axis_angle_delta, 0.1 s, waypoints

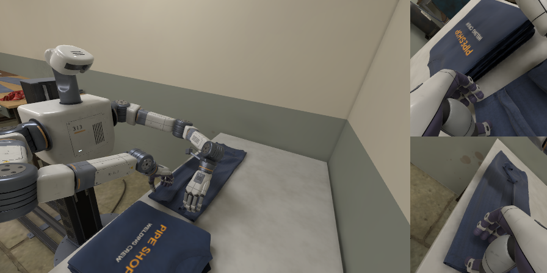R 438 62 53, 0 0 -100, 9 100 0, 38, tips 15 20 124, 21 73 125, 4 74 125, -13 75 122, -28 76 110. L 615 51 54, 0 0 -100, 7 100 0, 38, tips 15 -20 124, 21 -73 125, 4 -73 125, -13 -74 122, -28 -76 109. Base. Camera 857 -455 615, -35 83 -42, 90 42 8

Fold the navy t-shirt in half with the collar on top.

right position: -0.1 0.0 -0.1; rotation: 0.95 -0.17 0.26 0.6; gripper: 3.8; thumb: 0.0 0.0 0.1; index: 0.0 0.0 0.0; middle: 0.0 0.1 0.0; ring: 0.0 0.0 0.0; little: 0.0 0.0 0.0
left position: 0.1 -0.3 -0.1; rotation: 0.18 -0.07 0.98 0.4; gripper: 4.0; thumb: 0.0 0.0 0.1; index: 0.0 0.0 0.0; middle: 0.0 -0.1 0.0; ring: 0.0 0.0 0.0; little: 0.0 -0.1 0.0
base: 0.0 0.0 0.0
